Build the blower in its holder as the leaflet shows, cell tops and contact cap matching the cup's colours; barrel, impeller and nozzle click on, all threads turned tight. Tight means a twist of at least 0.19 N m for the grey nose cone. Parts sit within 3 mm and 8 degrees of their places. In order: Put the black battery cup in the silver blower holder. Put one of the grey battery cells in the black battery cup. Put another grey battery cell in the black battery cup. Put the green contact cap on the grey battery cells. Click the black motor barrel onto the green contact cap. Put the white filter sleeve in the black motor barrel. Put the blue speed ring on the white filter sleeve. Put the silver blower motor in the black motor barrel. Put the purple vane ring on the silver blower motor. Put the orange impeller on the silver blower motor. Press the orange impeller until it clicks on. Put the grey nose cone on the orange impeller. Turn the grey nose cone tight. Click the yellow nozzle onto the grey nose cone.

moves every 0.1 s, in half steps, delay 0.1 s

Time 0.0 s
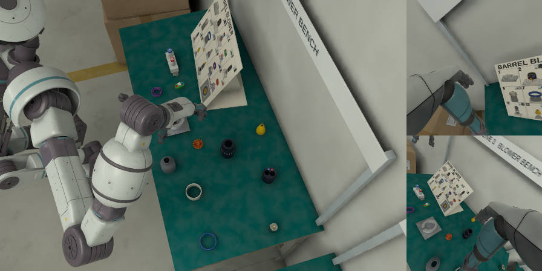C563 R476752390500600501577500564119t521486652i530630654m506630655e409775305 L470754565501600500422501437119t522514652i530370654m506370654e354742600

hold
B499499500
B497496500
B494492500
B491487500
B487483500
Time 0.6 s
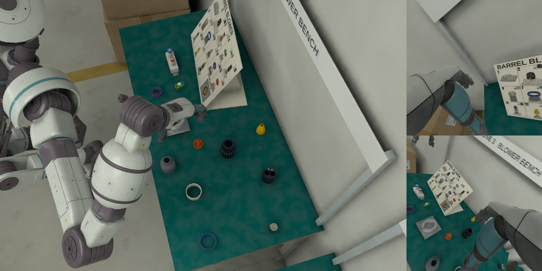C563 R476752389500600500577500564119t521486652i530630654m506630655e410775303 L470754564501600500422500437119t522514652i530370654m506370654e354742598

B484479500
B482476500
B480473500
B478470500
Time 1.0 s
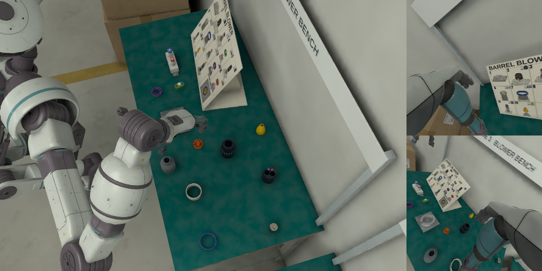C563 R476752378500600501577500564119t521486652i530630654m506630655e410775292 L470754553501600500422501437119t522514652i530370654m506370654e355742587

B476467500
B474465500
B473464499
B472463499
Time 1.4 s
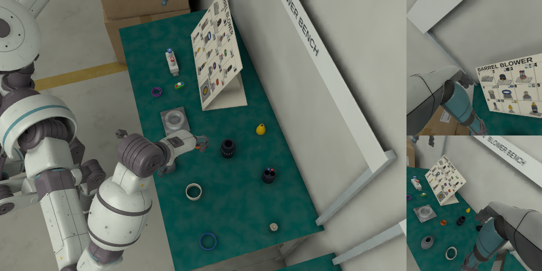C563 R477752360500600501577500564119t521486652i530630654m506630655e411775275 L471754535501600500422500437119t522514652i530370654m506370654e356742570

B472462500
B472461500
B472461500
B472462500
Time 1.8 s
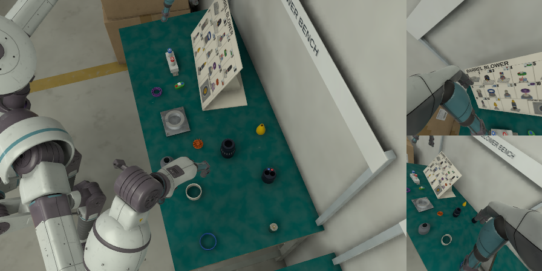C563 R478752340500600501577500564119t521486652i530630654m506630655e412775255 L472754515501600500422501437119t522514652i530370654m506370654e357742550

B472463500
B474465500
B476467500
B477469500
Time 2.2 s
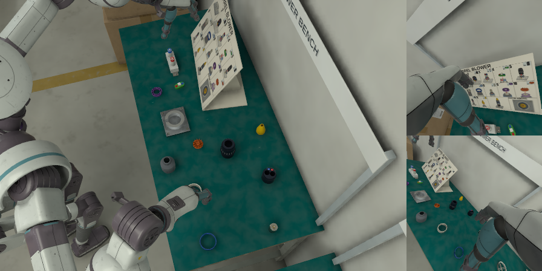C563 R479752320500600501577500564119t521486652i530630654m506630655e412775235 L473754495501600500422501437119t522514652i530370654m506370654e358742530

B479472500
B482476500
B485479500
B487482500
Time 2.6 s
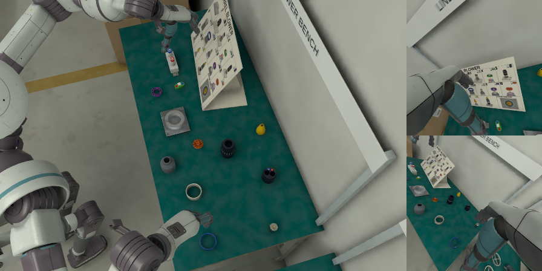C563 R479752304500600501577499564119t521486652i530630654m506630655e413775220 L474754479501600500422501437119t522514652i530370654m506370654e358742515

B490486500
B493491500
B496495500
hold
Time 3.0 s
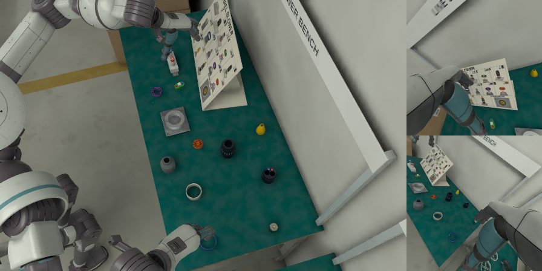C563 R480752297500600501577499564119t521486652i530630654m506630655e413775212 L474754471501600500422501437119t522514652i530370654m506370654e359742507

hold
hold
hold
hold
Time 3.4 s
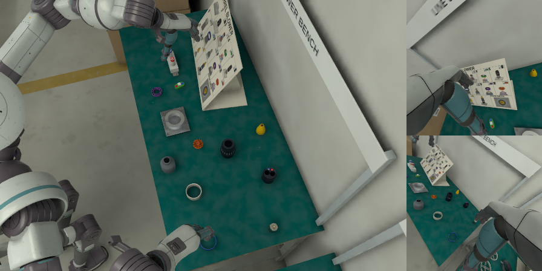C563 R480752297500600501577500564119t521486652i530630654m506630655e413775211 L474754472501600500422501437119t522514652i530370654m506370654e359742507

hold
Li499500500m500506500
Li496500500m500535495
Li494500499m501564471
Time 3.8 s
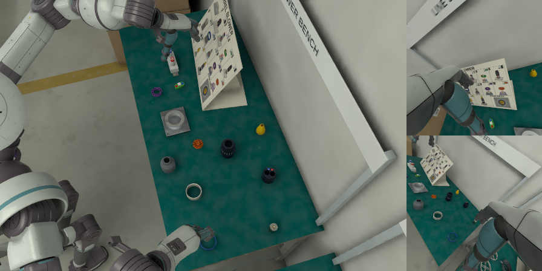C563 R480752297500600501577500564119t521486652i530630654m506630655e413775211 L474754471501600500422501437119t522514652i530370654m506371654e359742507

Li493500499m502563449
Lm503538447
Lm502513467
hold
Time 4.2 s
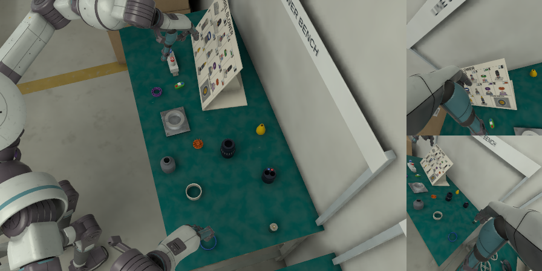C563 R480752297500600501577500564119t521486652i530630654m506630655e413775211 L474754471501600500422501437086t522514652i522371653m508442607e359742506

Lm500501496
hold
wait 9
R502502503 L499502503i500503501
R515508516500502500500t500503501i500497501m500496500 L488510515500504500500t500496501i500511502
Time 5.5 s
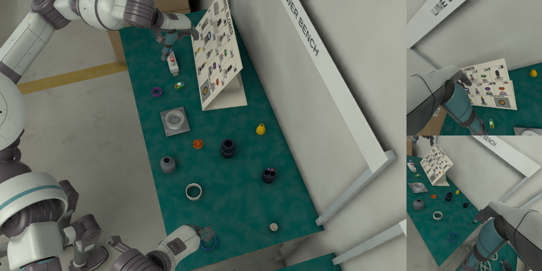C563 R480752297500600501577500564119t521486652i530630654m506630655e413775211 L474754471501600500422501437085t522514652i522370653m508445593e359742506

R532516534500506500500t500507501i500493501m500493500 L476522530500510500500t500493502i500514502
R550524556500510500500t500510501i500490501m500490500 L463536550500516500500t500490501i500514501
R563532569500514500500t500511500i500490500m500489500 L452546562498524501500t500489500i500511500
R569538574499516498500t500510500i500490500m500489500 L449552568498530501500t500489500i500511500e413548542
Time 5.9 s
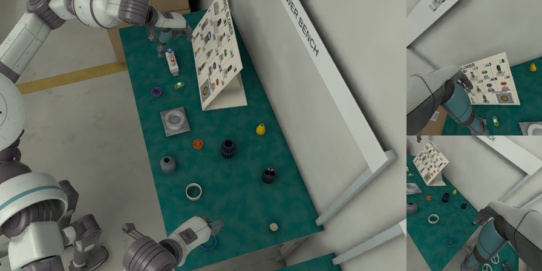C563 R488756305499600501581500559105t522495653i530620655m506622654e418773213 L468759479500600501417501444068t522505654i522386655m508446593e352747511

R570538576499518498500t500510500i500490500m500489500 L448550567498532501500t500490500i500511500e408544538
R569540574501520497500i500489500m500489500 L448546564497534499500t500490500i500511500e411544531
R569540574501522497500t500506500i500497500m500495500 L448546564497534499500t500489500i500511500e416542525
R569542574501524497500t500505500i500497500m500495500 L448550567498534501500t499490500i500511500
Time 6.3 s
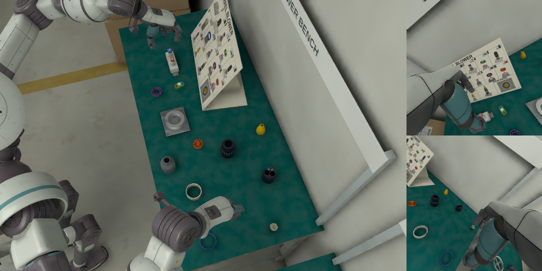C563 R503764321499600501588501547081t522506653i530607655m506608654e430766219 L457770493500600500406500466049t522492653i522400655m508446593e333757519

R570542576501524497500t500504500i500498500 L448550567500534500500t500490500i500505500
R570542576500526496500t500503500m500498500 L450550566497530499500t500490500i500505500
R569544574498526497500t500514500i500490500m500495500 L452546562497526499500t500490500i500504500
R568544573499526498500t500501500i500501500m500499500 L460536549498518501500t500501500i500501500
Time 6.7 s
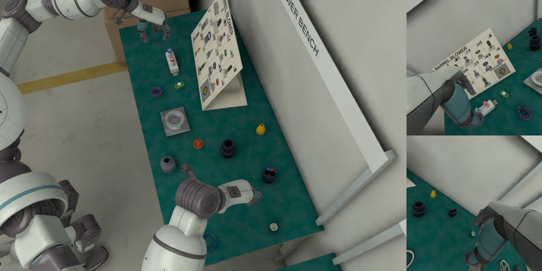C563 R518773337499600500595501530074t522511653i530605655m506605655e445761230 L446780507500600500401500489032t522480653i522409655m509446593e317766522

R570546572501526497500i500501500m500501500 L474526533500510500500t500493499i501510499m500500498e466508503
R570548572501524497500 L488512515500504500500t500499500i500501500m500500499
R568550573501524497500e563496576 L496504505t500495500m500500501e496496500
R568550573500524496500 Lt500494499i500504499m500500501e500500500
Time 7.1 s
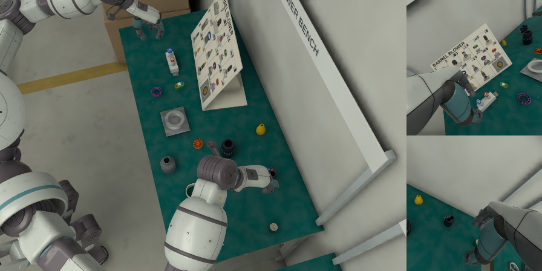C563 R533783353499600500599501512072t521512653i530604655m506605655e459757244 L441785513500600500400500496025t521475653i522414654m509446592e308769523

R567556571498522497500 Lt500497500i500499500
R566556569501520497500 Lt500499500
R561560565501520497500
R557566559501518497500
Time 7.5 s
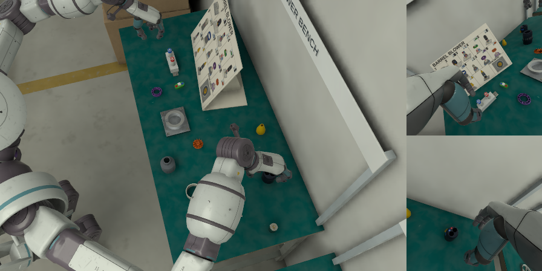C563 R547794368499600500600501496073t521511653i530604655m506605654e471756262 L441785513500600500400500496022t521472653i522413654m509446593e309769523

R548570552501514497500
R531564533501508497500
R514548515501504497500
R504528502
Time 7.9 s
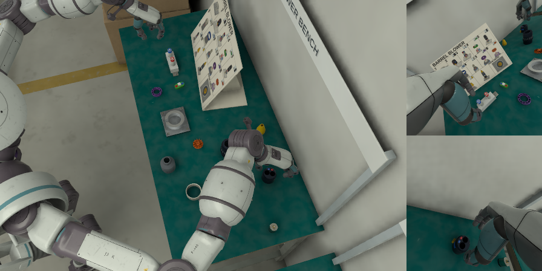C563 R556808377499600500599501487073t521511653i530604655m506605654e478758275 L442785513500600500400500496023t521472653i522412655m509446593e308769523

R500512500
hold
hold
hold
hold
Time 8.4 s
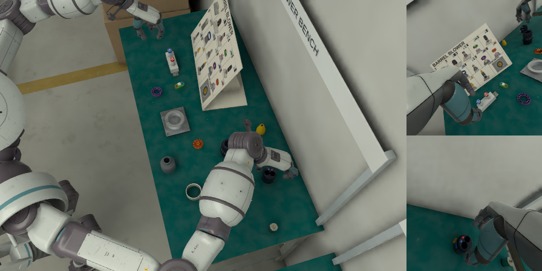C563 R556811377500600500599500487073t521511653i530604655m506605654e478759275 L441785513500600500400500496023t521472653i522412655m509446593e309769523

R497514507t500502500i500499500m500498500
R497532514t500505500i500496500m500495500e504494509
R497544514e505486516
R498546508t500505500i500496500m500495500
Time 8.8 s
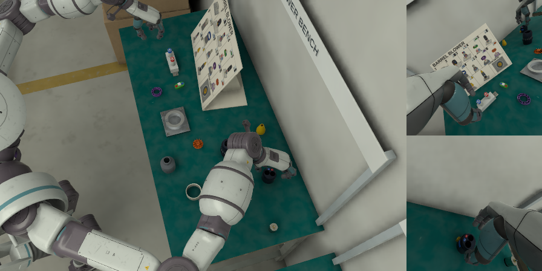C563 R555815379500600500599500487067t522514653i530602655m506602655e479758276 L441785513500600500400500496023t521472653i522412655m509446593e309769523

R498538501t500504500i500495500m500495500
R501532497t500504500i500495500m500495500
Rt500504500i500495500m500495500
R500504500t500504500i500494500m500495500
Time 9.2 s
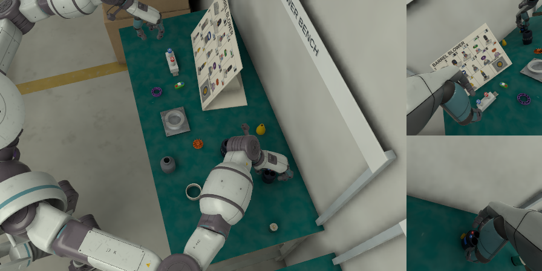C563 R555823380500600500599500487057t522519653i530597655m506596655e479758278 L441785513500600500400500496023t521472653i522412655m509446593e308768523

Rt500504500i500494500m500495500
Rt500504500i500494500m500495500
Rt500504500i500494500m500495500
Rt500499500i500497500m500495500
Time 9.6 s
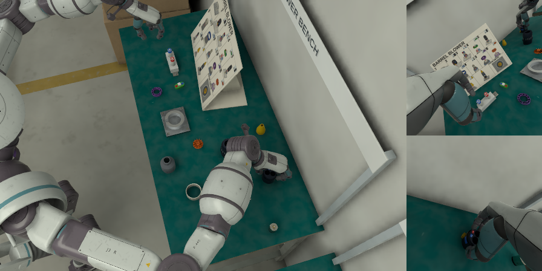C563 R555823380500600500599500487047t522522653i530590655m506590655e479758278 L441785513500600500400500496023t521472653i522412655m509446593e308768523

Rt500507499i500495499m500498499
Rt501516497i500491497m500497498
Rt501524496i500487497m500495498
Rt501522496
R500496500t501522496i499486497m500492498
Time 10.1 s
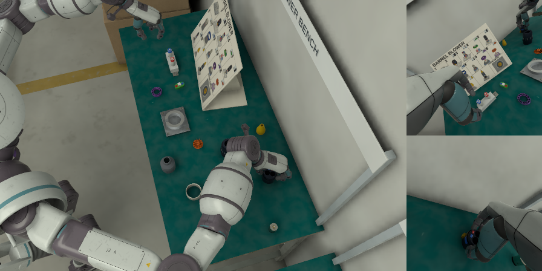C563 R555823380500600500599500487044t522524653i530588654m506589654e479758278 L441785513500600500400500496023t521472653i522412655m509446593e308768523

R500490500
R494474499500496500500t502521496
R482456497500490500500
R455444493500480500500
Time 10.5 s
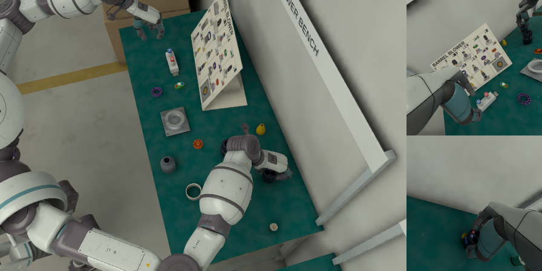C563 R555820380500600500599500488043t521525653i530588655m505589654e479758277 L441785513500600500400500496023t521472653i522412655m509446593e308768523

R429442493500470500500e475496442
R411448495500464500500
R402458499499458503500
R398464508499452503500
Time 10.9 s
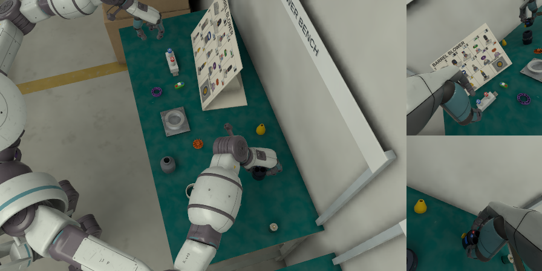C563 R541809378501600500600499508043t522525653i529588655m505589654e474756266 L441786513500600500400500496023t521472653i522412655m509446593e309770523

R397472514499448503500
R397476521499446503500
R398478530500444504500
R400484536500442504500
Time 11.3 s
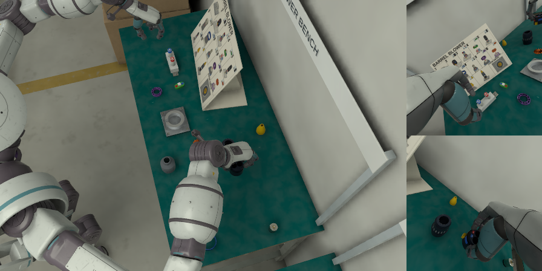C563 R519802381501600499590499543043t522525653i529588655m505589654e468755256 L441785513500600500400500496023t521472653i522412655m509446593e309769523

R402486544501440502500e497502492
R407490551501438502500e505502504
R409492558500438504500e512498519
R413496565500440504500e522494534
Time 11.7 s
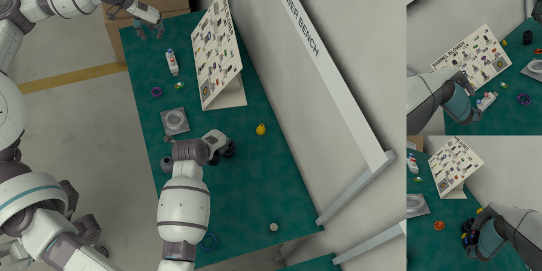C563 R498799389502600499563499578043t522524653i529588655m505589654e467755254 L441785513500600500400500496023t521472653i522412655m509446593e309769523

R418498572500440504500e529492548
R425500579501440502500e534490561
R428504584501444502500e539492575
R435508587502446503500e540494588
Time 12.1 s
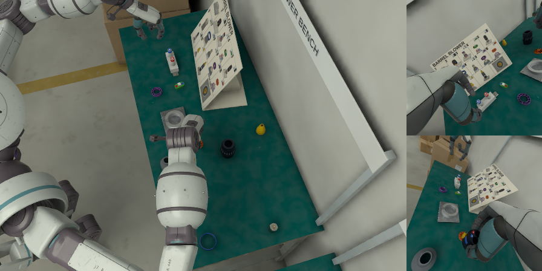C563 R481798404501600499523500597043t522524653i529588655m505589654e472753264 L441785513500600500400500496023t521472653i522412655m509446593e308768523

R441510593500448504500e541496597
R448516597501454502500e539500606
R453522597501458502500e535506606
R464528588501464502500e527510601
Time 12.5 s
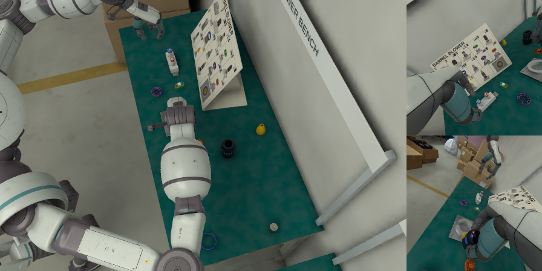C563 R468801423501600500486501599043t522524653i529588655m505589654e481752284 L441785513500600500400500496023t521472653i522412655m509446593e309769523

R474534574501472502500e520516587
R485538547500484500500
R494538520500492500500
R499520506503496501500
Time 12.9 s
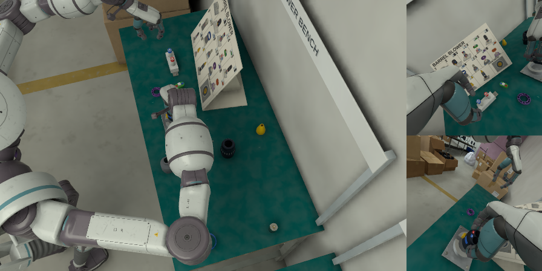C563 R462808438500600499465501594043t522524653i529588655m505589654e486755303 L441785513500600500400500496023t521472653i522412655m509446593e309769523

R500510500
hold
R500502500
hold
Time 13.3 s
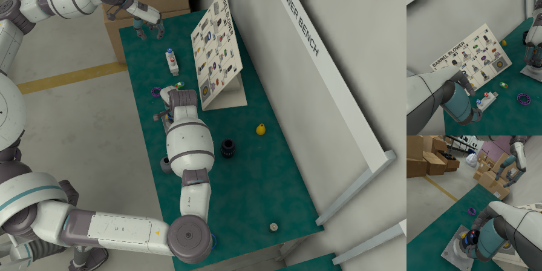C563 R462811439500600500464500593043t522524653i529588655m505589654e486756303 L441785513500600500400500496023t521472653i522412655m509446593e309769523

hold
hold
R497510499 L517510496
R497522499502498499500e499498503 L536522493
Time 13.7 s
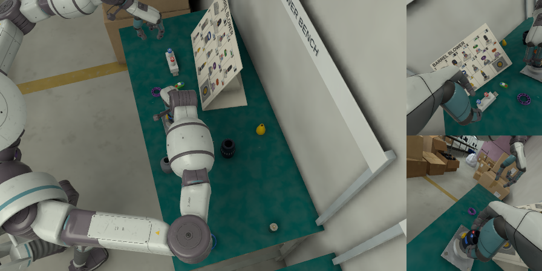C563 R462811439500600500464500593043t522524653i529588655m505589654e486756303 L442785513500600500400500496023t521472653i522412655m509446593e309769523

R500522500e499488498 L558540491
R503512501e499488498 L570552491500498500500
R500508500e499494503 L566564488500496500500
R498510501 L553568490
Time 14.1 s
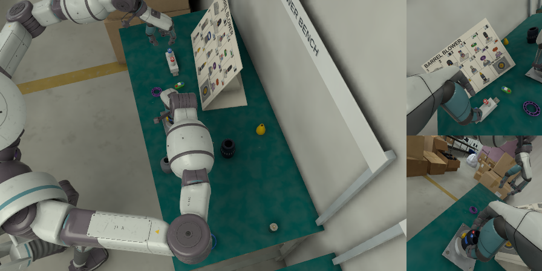C563 R462815439500600501463499593043t522524653i529588655m505589654e486755303 L454794511500600499400500495023t521472653i522412655m509446593e318772522

R498518501 L532560494502498499500
R500526500 L513544499
R500520500 L503526501
L499512498
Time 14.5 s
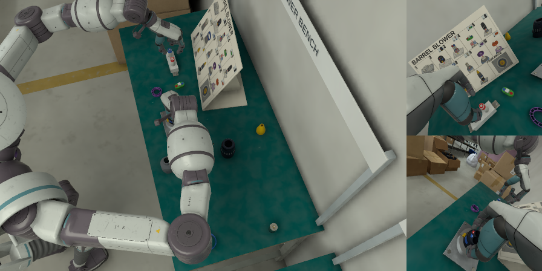C563 R461819439500600501463499593043t522524653i529588655m505589654e486756303 L460806510499600500400499494023t521472653i522412655m509446593e324777520

L499502498
L500500500
Rt501522495m501493498
hold
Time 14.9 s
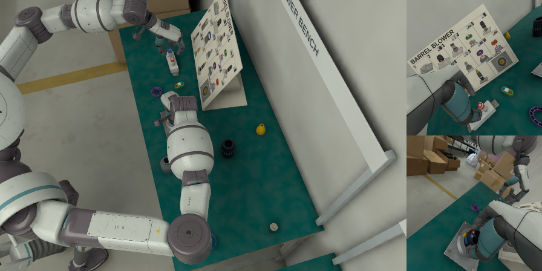C563 R461819439500600501463499593043t522524653i529588655m505589654e486756303 L460807510500600500400500494023t521472653i522412655m509446593e324778520

hold
R500500500t500511498i500493499m500496499 L500514500t500497500i500503500
Rt501500500i500499500m499500500 L498528501t500495500i500504500
Rt500499500i500501500 L498540501i500504500
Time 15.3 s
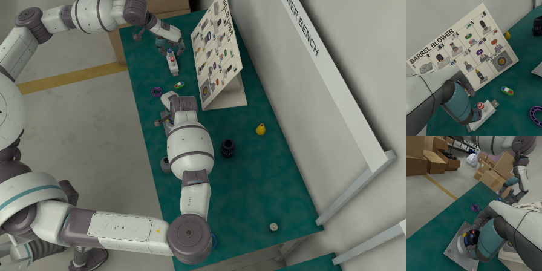C563 R461819439500600501463499593044t521524653i530588655m506589654e486756303 L460808510500600500400500494021t522471653i522413655m509446593e324778520

Rm500501500 L498540501t500496500i501504500
Rt500500499i500501500 L500532500t500496500i501504500e497510499
R499500498t500499500i500501500m501502500 L500520500i501504500e496502500
Rt500496500i500505500m500505500 L500510500t500496500i500504500
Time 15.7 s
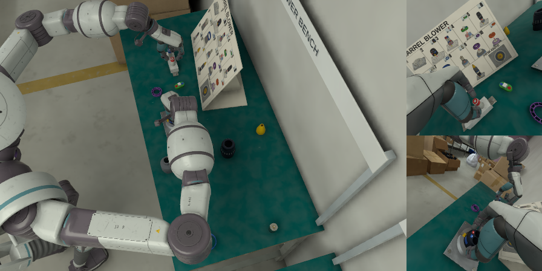C563 R461820439500600501463499593048t522522653i530589655m505590654e486756303 L460816510500600500400500494013t522466653i523418655m509446593e322782520

R500498500t500493501i500510500m500508500 Lt500496500i500504500
R500480500t500491500i500512500m500511500 Li500504500
R500460500t500492500i500511500m500510500 Lt499496500i500504500
R504446500t500496500i500506500 Lt499496500i500504500
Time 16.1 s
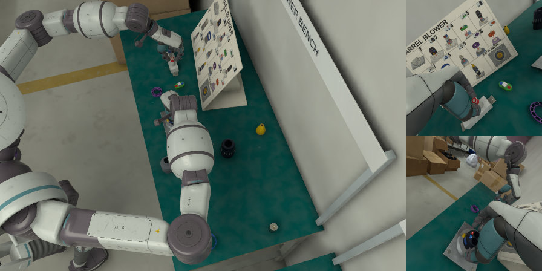C563 R461817439500600501463499593066t521514653i530600655m505600655e486755303 L460817510500600500400500494006t522462653i524423655m509446593e322782520

R511440495498504501500t500498500e497480492 Lt500496500i501504500
R532440484498508501500e495486474 Lt500499500i500501500
R557444470500512500500e492484465 Lt501496498i501505498m500500498
R576454459500514500500e490490454 L502498499t501492497i501508497m500501496
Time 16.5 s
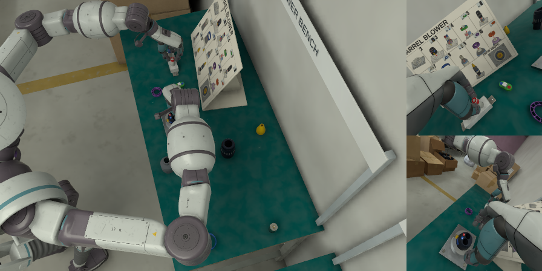C563 R466804437500600501467499594073t521511653i530604655m505605655e485751301 L460817510500600500400500494004t521460654i524425655m509446593e322782520

R585464455500518500500e489492453 L502490499t501491497i501508497
R588476453498520501500e489496453 L500474500m500500496
R591480453500522500500e488498455 L500454500m500500496
R590486452499522498500e490502462 L500438496m500500496
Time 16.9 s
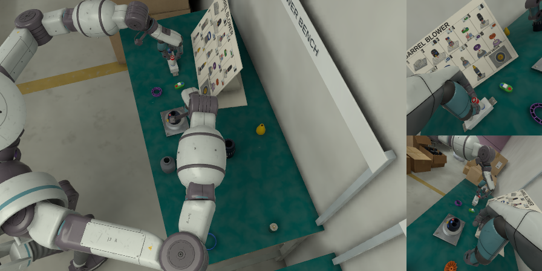C563 R484797427499600501480499598073t521511653i530604655m505605655e483749291 L460813510500600500400500494002t521459653i524426654m509446588e322781520

R589488450499522498500e490502466 L502430484m500500496
R592490450499522498500e491502468 L503428457
R592492450499522498500 L504432428m500500496
R592496450499522498500 L505444409
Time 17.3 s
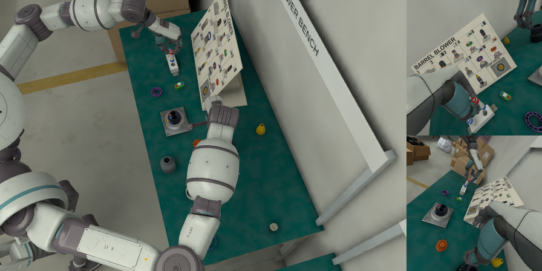C563 R504794417500600501496499600073t521511653i530604655m505605655e480750282 L460798504500600500400500494002t521459653i524426654m509446583e325775520

R590498452499520498500 L506458399m500500497
R588500453500516500500 L506470391m500499498e540480491
R583500456500514500500 L507478389e541480490
R565500465499510498500 L507486389m500498498e545486488
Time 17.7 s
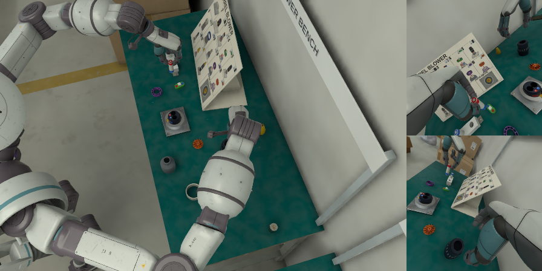C563 R523794407499600501510499600073t521511653i530604655m505605655e478750278 L462790482500600500400500494002t521459652i524426654m509445580e332770519

R544500476499506498500 L507492389e548492486
R521500489 L507502389e553496483
L506512391e552500481
R500500500 L504528400498502501500e546508480
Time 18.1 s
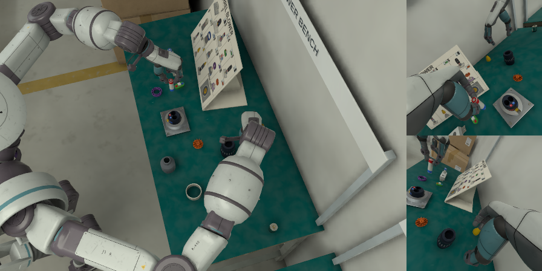C563 R532794402499600500514500599073t521511653i530604655m505605655e478751277 L463789458500600500400500494003t521459652i524426654m509444578e342768516

Re502500499 L504538417
L503546448
L499544477
L500528493
